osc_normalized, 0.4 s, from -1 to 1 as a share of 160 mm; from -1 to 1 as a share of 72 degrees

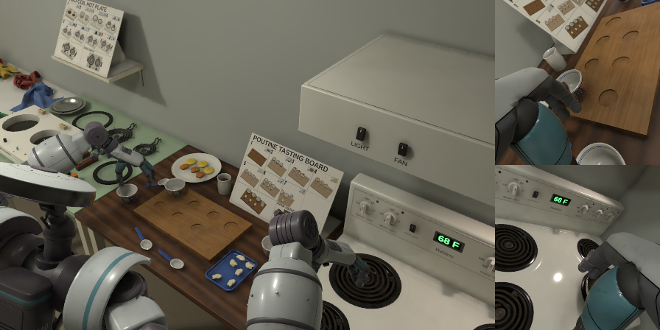R 340 -638 328, -1 0 -100, 63 -78 0, 119, tips 21 -14 152, 30 130 154, 6 130 155. L 724 260 98, 1 0 -100, -50 86 -1, 91, tips 21 -2 153, 34 -114 155, 9 -114 154. Camera -456 -780 1248, 74 34 -58, 41 -91 -1

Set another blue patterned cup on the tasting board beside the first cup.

[0.000, 0.000, 0.000, 0.000, 0.000, 0.000, -1.00, 0.000, 0.000, 0.000, 0.000, 0.000, 0.000, 0.000, 0.000, 0.000, -0.104, 0.179, -0.047, -0.001, 0.000, -0.002, -0.53, 0.000, 0.000, 0.000, 0.000, 0.000, 0.000, 0.000, 0.000, 0.000]
